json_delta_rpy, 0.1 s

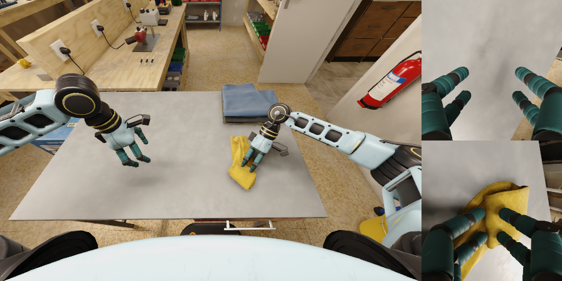R 362 -150 152, -47 36 -80, -63 50 60, 17, tips 19 -16 131, 19 17 130, -19 14 130, -19 -14 130. L 357 228 266, 0 -14 -99, -94 -34 5, 58, tips 19 37 131, 19 -37 131, -19 -37 131, -19 38 131. Base. Head 0 55. Camera 125 0 661, 57 0 -82, 0 -100 0

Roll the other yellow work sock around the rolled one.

{"right": {"position": {"x": 1.8, "y": -2.0, "z": -0.6}, "rotation": {"roll": -2.6, "pitch": -3.1, "yaw": 0.0}, "grip": 0.39}}
